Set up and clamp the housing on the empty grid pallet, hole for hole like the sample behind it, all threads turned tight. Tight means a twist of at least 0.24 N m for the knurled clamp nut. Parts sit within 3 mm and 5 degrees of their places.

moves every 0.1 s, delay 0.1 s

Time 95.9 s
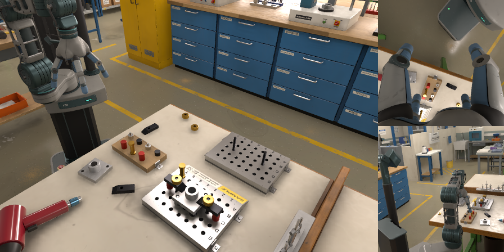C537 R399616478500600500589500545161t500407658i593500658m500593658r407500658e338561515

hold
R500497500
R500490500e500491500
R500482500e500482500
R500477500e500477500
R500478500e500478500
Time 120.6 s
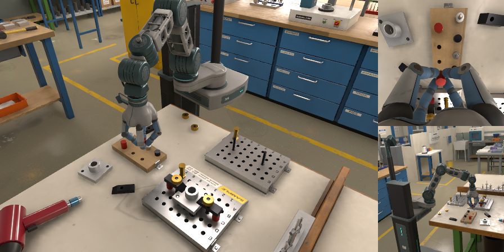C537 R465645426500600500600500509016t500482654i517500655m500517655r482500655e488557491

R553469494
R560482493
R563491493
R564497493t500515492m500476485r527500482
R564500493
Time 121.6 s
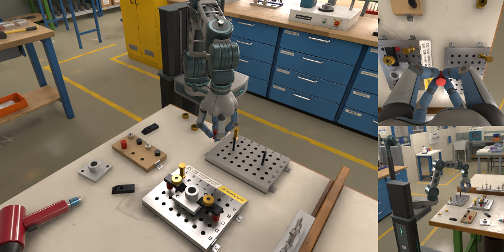C537 R531635419500600500600500509016t500482654i517500655m500517655r482500655e516554488

R563500493e529505486
R564502492e532506484
R563505493e533508484
R558512494e533509484
R550520494e530511484
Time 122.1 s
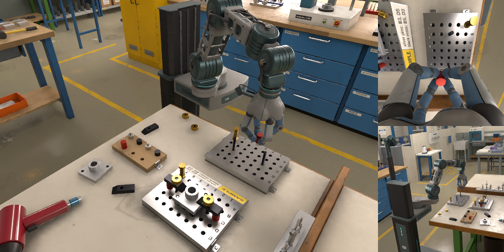C537 R564638416499600500600500509016t500482654i517500655m500517655r482500655e533558479

R531532496m500477486e520511486
R512541498e509510489
R501539500
R499531500
R499521500499500500500
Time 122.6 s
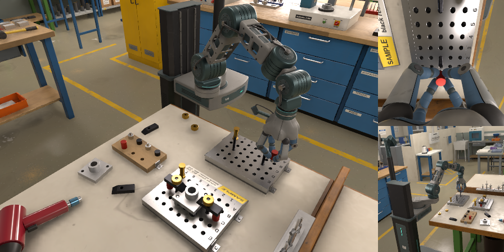C537 R572656415500600500600500509016t500482654i517500655m500517655r482500655e540563473

R499513501
R499506500
Ri473499482r528499481
hold
hold
hold
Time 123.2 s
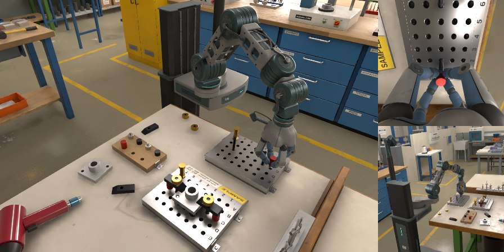C537 R572660415500600500600500509016t500482654i517500655m500517655r482500655e541564472

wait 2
R500500501
R500501501499500499500
R500501501499500498500i473499482m500478487r528499481
R500501501499500497500
R500502501
R499503501
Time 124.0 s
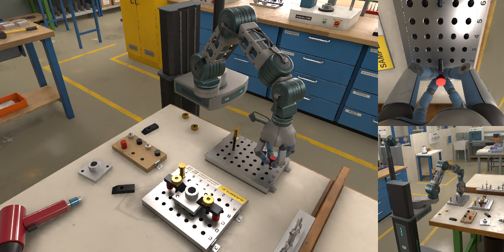C537 R572660415503600498600498509016t500482654i517500655m500517655r482500655e539563473

R500504500
R500505500
R500505500
R500505500
R500504500
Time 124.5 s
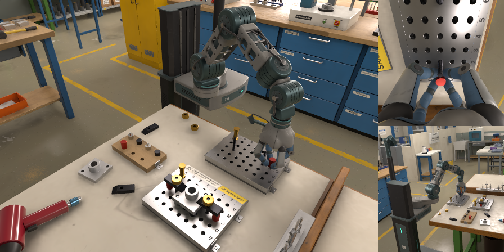C537 R572663415503600498600497509016t500482654i517500655m500517655r482500655e539564472

R500504501
R500505501i473499482r528499481
R500505500i473499482r528499480
R500504501
hold
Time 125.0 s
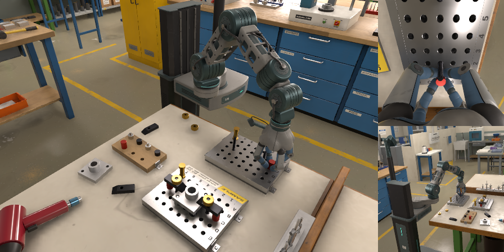C537 R572665415503600498600497509016t500482654i517500655m500517655r482500655e540564471

hold
R500500500t500511494i479499487m500484491r522499486
R499499501t500504498i493500496m500494497r508500496
Rt500499500i501500500m500501500r499500500
R500498500t500497500i503500500m500503500r497500500
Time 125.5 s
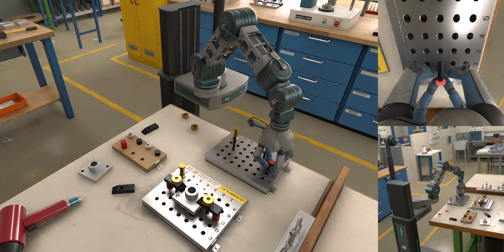C537 R572665415503600498600497509017t500482655i517500655m500518655r481500655e540564471

R500498500t500497500i503500500m500503500r497500500
R500496500
R500488500
R500478500i501500500
R500465500i502500500m500502500
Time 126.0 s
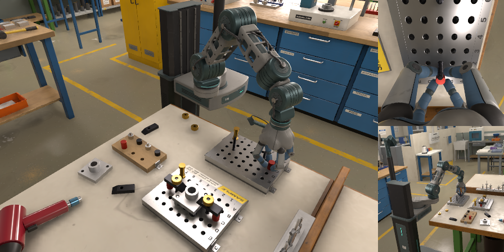C537 R572661415503600498600497509024t500478655i521500655m500521655r478500655e539563473

R496456501t500497501i504500501m500504501r497500501
R482457504t500495502i505500502m500505502r496500502
R465465507t500495502i505500502m500505502r495500502
R450477510t500496502i504500502
R444487512501500501500i503500501r497500501
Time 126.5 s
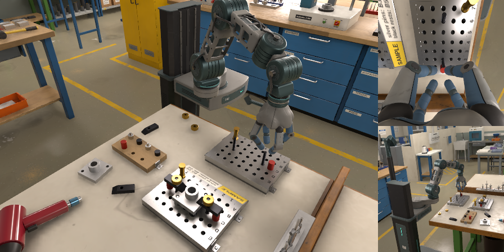C537 R562641417503600498600497509034t500474657i526500657m500526657r474500657e529556483

R441494513
R440498513m500501500e466494519
R439499513
R439500514
R440500514
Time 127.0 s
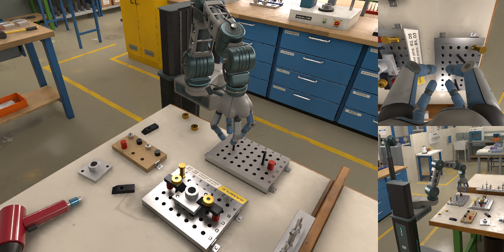C537 R530639424502600498600498509037t500472657i528500657m500528657r472500657e511552493

R440500513501500501500
R439500513
R440500513
R440499513
R440500513500500501500
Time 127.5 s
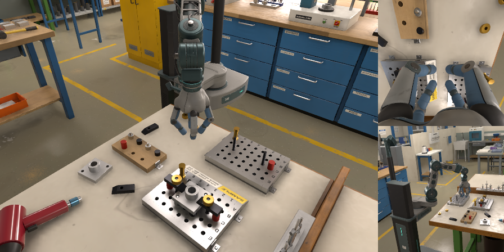C537 R498639431502600499600498509037t500472657i528500657m500528657r472500657e499552500

R440500513
R440500513
R440501513501500501500
R440504513
R442511513
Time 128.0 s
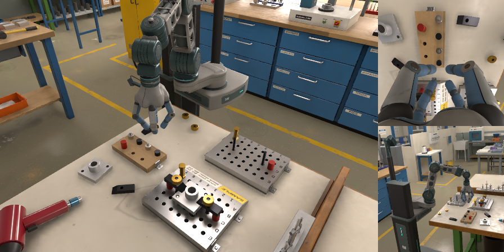C537 R465639437501600500600499510037t500472657i528500657m500528657r472500657e487553502

R445520512e471510497
R454533510
R465543508500500501500
R480544504
R492539501
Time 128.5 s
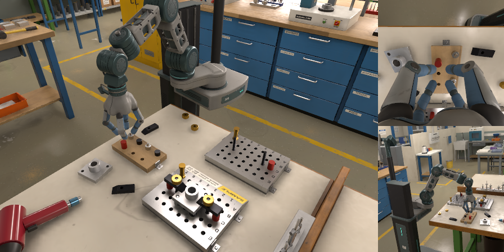C537 R441655443501600501600499509037t500472657i528500657m500528657r472500657e474560497

R499528500
R501517500
R502508500
hold
hold
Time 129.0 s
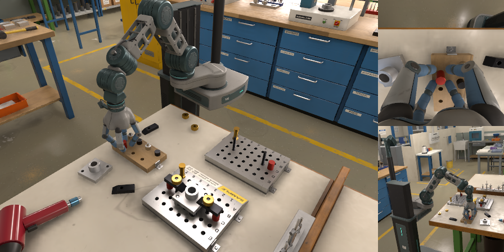C537 R440666443501600500600499509037t500472657i528500657m500528657r472500657e472562495

hold
Rt500506500i494500500m500495500r506500500
R500500499t500512500i488500500m500489500r512500500
Rm500489500
Rt500503498i495500498m500495498r505500498
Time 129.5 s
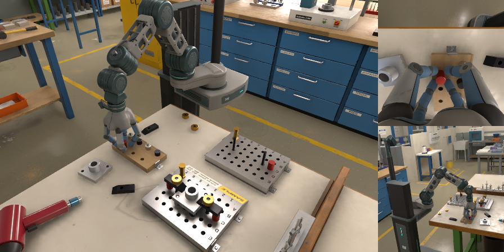C537 R440666443500600500600500509020t500481658i520500658m500520657r481500658e472562494

Rt500509495i486500493m500486493r514500493
Rt500515491i476500486m500477487r523500486
R500499500t500517491i474500484m500475485r525500485
R500492500i474500484m500475485r525500485
R501483499t500516491
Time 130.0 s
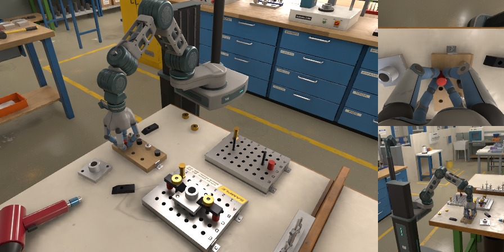C537 R440665443500600500600500509016t500483656i518500656m500518656r483500656e472562495

R505473499
R513467500i474500484
R530466500
R548471500t500518490i471500481m500472482r528500482
R560481500t500519489i470500480m500471481r529500481
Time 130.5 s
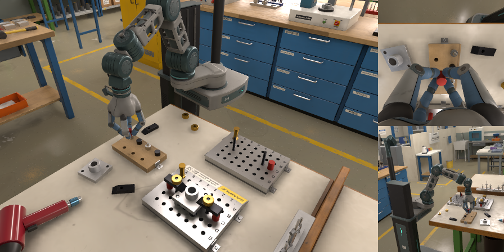C537 R452649443500600500600500509016t500483656i518500656m500518656r483500656e482555502

R563490500
R564496500e524492512
R565499500500500500500
R565500500
R566501500
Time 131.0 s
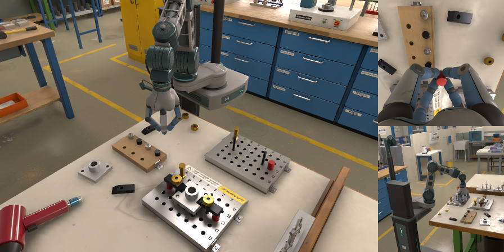C537 R486647443499600499600501509016t500483656i518500656m500518656r483500656e496551508

R565501500
R565500500
R565501500
R564504500
R561511500
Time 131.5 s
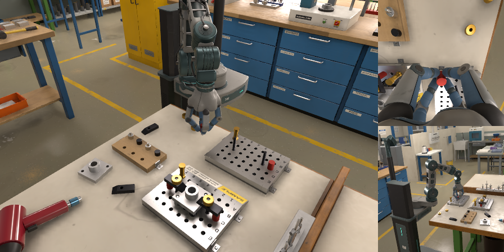C537 R521647443499600499600501509016t500483656i518500656m500518656r483500656e507550507

R555517500
R537522500
R518523500
R505519500
R501513500
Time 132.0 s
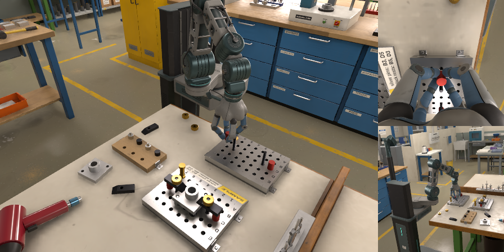C537 R538658443499600500600501509016t500483656i518500656m500518656r483500656e516551498

R500506500500500500500
R499502500
R499500500
Rt500518490i469499480m501470481r529499481
hold
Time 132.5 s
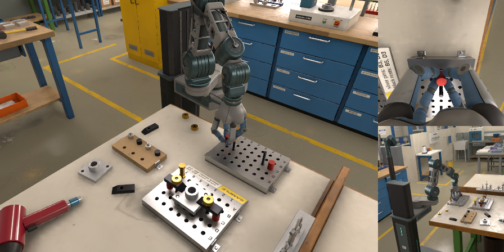C537 R537660443499600500600501509016t500483656i518500656m500518656r483500656e516551497

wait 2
R500500500500500499500
R500500500500500498500
R499501500500500497500
R499501500500500497500
R500502500500500498500
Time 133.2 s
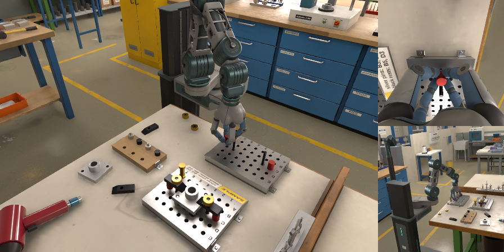C537 R537660443503600500600497509016t500483656i518500656m500518656r483500656e515551497

R500503500
R500504500
R500504500
R500504500
R500505500
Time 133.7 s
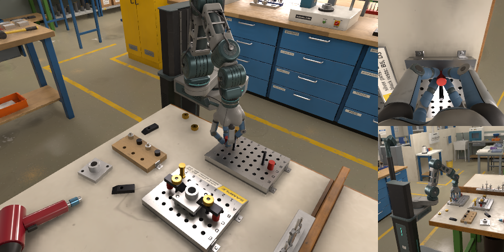C537 R537662443504600500600496509016t500483656i518500656m500518656r483500656e515551496

R500505500
R500504500i469499479m501470480r529499480
R500504500i469499479m501470480r529499480
R500505500i469499479m501470480r529499481
R500504500
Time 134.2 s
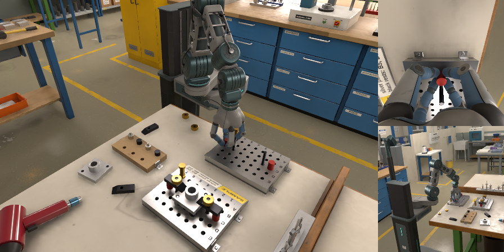C537 R537665443504600500600496509016t500483656i518500656m500518656r483500656e516552494

hold
hold
R500500500t500509496i483499491m501484492r515499492
R500499500t500501500i501500500m500499500r501500500
R500498500t500498500i502500500m500502500r498500500
Rt500496500i504500500m500504500r496500500
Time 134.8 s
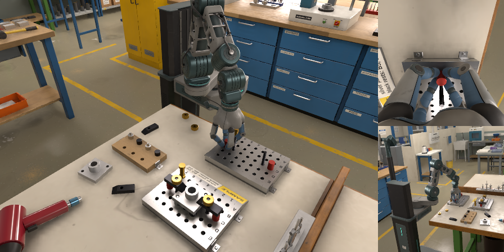C537 R537665443504600500600496509018t500482656i519500657m500519657r482500657e516552494

R500498500t500496499m500503499r496500499
R500496500
R500488500t500498500i503500500m500502500r497500500
R500478501t500497501m500503501r497500501
R500467500i503500500r497500501
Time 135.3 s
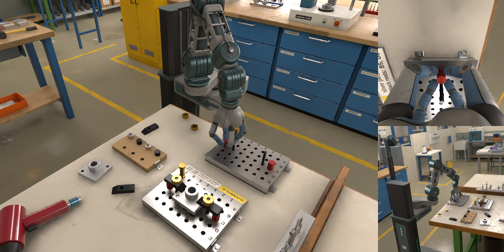C537 R537661443504600500600496509026t500477656i523500657m500523656r477500656e515551498

R496460500500501500500t500497501i502500501m500503501e488497521
R480464499501502500500r498500501
R460473499501502500500t500499501
R446484498500502501500
R440492499500503501500
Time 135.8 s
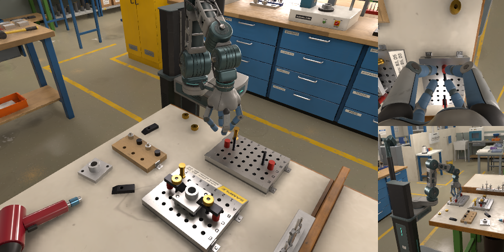C537 R526644443504600500600496507033t500474657i526500658m500526657r474500657e506550508

R437497499500503501500
R437499498500503501500
R437500498500503502500
R437502498500503502500
R438506499500503501500
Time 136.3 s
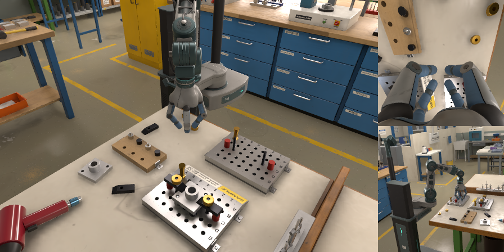C537 R493643442502600500600498502033t500474658i526500658m500526657r474500657e497550508

R440513499500503501500
R446525499500503502500
R455536499
R473540499500501501500
R488538499500501501500
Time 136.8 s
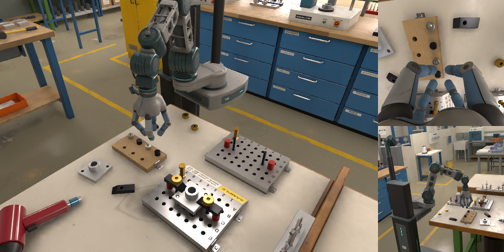C537 R464655441501600500600499497033t500474658i526500658m500526657r474500658e486555499

R498529499
R501518500499501501500
R501508500
hold
hold
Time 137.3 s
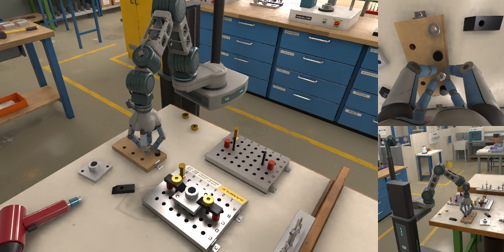C537 R463666441500600500600500496033t500474658i526500658m500526657r474500658e484557494

hold
Rt500505500i495500500m500495500r505500500
Rm500490500
Rt500505500i494500500m500493500r505500500
R500500501t500505500i494500500m500495500r505500500
